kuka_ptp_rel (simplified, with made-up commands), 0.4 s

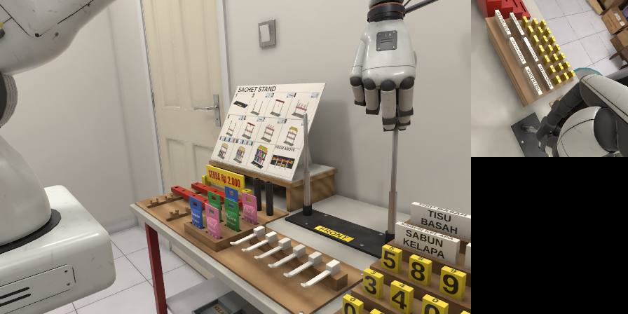R joints 11 47 54 -41 106 108, 752 -157 270, 39 19 -90, -79 -44 -43, 0, tips 22 61 175, 32 69 176, 8 68 174, -14 61 79, -31 59 72. Torso joints 565. Base. Camera 89 -514 376, 57 79 -22, 80 -60 -7

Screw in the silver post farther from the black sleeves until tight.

PTP_REL {A1 0.48, A2 5.16, A3 -8.90, A4 5.00, A5 8.59, A6 41.52}
SET_base({forward 0.0, left -0.2, turn_left -0.05})
